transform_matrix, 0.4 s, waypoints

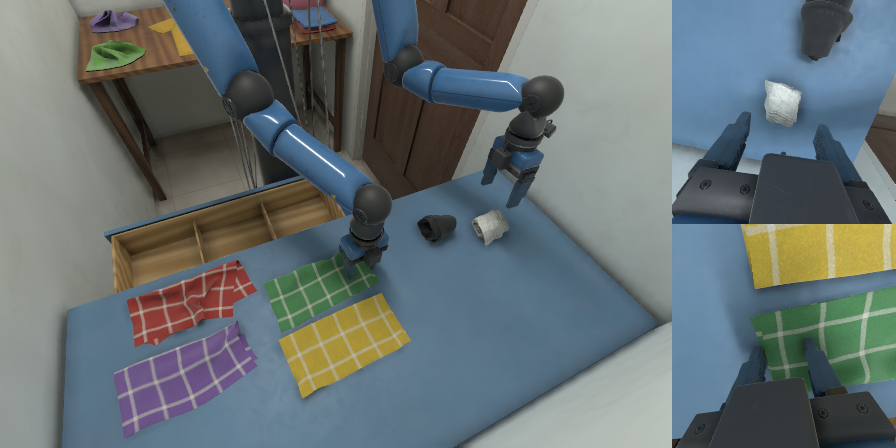R 536 6 767, 0 -2 -100, 7 -100 2, 49. L 541 362 887, 14 -2 -99, -99 8 -14, 79. Base. Camera 861 -220 1444, -55 27 -79, 41 91 2
right matrix: 0.998 0.068 0.004 0.536 0.068 -0.998 -0.018 0.006 0.002 0.018 -1.000 0.767; gripper: 0.049
left matrix: -0.077 -0.987 0.140 0.541 -0.997 0.076 -0.015 0.362 0.004 -0.141 -0.990 0.887; gripper: 0.079
base: 0.000 0.000 0.000

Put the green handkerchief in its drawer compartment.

right matrix: 0.998 0.068 0.005 0.536 0.068 -0.998 -0.018 0.006 0.003 0.018 -1.000 0.765
